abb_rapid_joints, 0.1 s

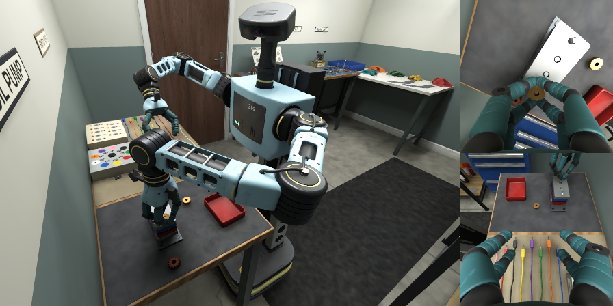R joints 128 67 -117 121 135 -59 41, 412 -115 175, 0 66 -75, 100 1 0, 71, tips 19 -44 130, 19 43 131, -19 43 131, -19 -44 131. L joints 92 43 -85 97 -89 96 -94, 507 177 83, 0 0 -100, -85 -53 0, 0, tips 19 5 130, 19 -5 131, -19 -5 130, -19 5 131. Torso joints 641. Base. Camera 570 584 546, -45 -71 -54, -86 51 5
T_ROB_R: MoveAbsJ [127.8,66.7,-117.1,120.7,135.1,-59.2,41.5], vmax, fine, tool0;
T_ROB_R: g_MoveTo 70.7;
T_ROB_R: Set_thumb [18.6,-43.8,130.5];
T_ROB_R: Set_index [18.6,43.1,130.9];
T_ROB_R: Set_middle [-18.6,43.1,130.8];
T_ROB_R: Set_ring [-18.6,-43.6,131.0];
T_ROB_L: MoveAbsJ [91.6,43.3,-84.9,96.9,-88.9,95.6,-94.2], vmax, fine, tool0;
T_ROB_L: g_MoveTo 0.0;
T_ROB_L: Set_thumb [19.3,5.3,129.7];
T_ROB_L: Set_index [18.6,-5.3,130.8];
T_ROB_L: Set_middle [-18.6,-5.1,130.3];
T_ROB_L: Set_ring [-18.6,5.4,131.3];
Set_torso [641.2];
Set_base [0.0,0.0,0.0];

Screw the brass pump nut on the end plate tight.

T_ROB_R: MoveAbsJ [127.8,66.8,-117.1,120.8,135.1,-59.2,41.5], vmax, fine, tool0;
T_ROB_R: g_MoveTo 70.4;
T_ROB_R: Set_thumb [18.5,-43.7,130.5];
T_ROB_R: Set_index [18.6,42.8,130.9];
T_ROB_R: Set_middle [-18.6,43.4,130.8];
T_ROB_R: Set_ring [-18.6,-44.0,131.1];
T_ROB_L: MoveAbsJ [91.2,43.3,-84.3,96.9,-89.1,95.9,-134.5], vmax, fine, tool0;
T_ROB_L: Set_thumb [18.7,-7.0,123.4];
T_ROB_L: Set_index [18.6,17.3,117.2];
T_ROB_L: Set_middle [-18.6,16.6,117.0];
T_ROB_L: Set_ring [-18.6,-18.5,116.9];
Set_base [-0.1,0.0,0.0];
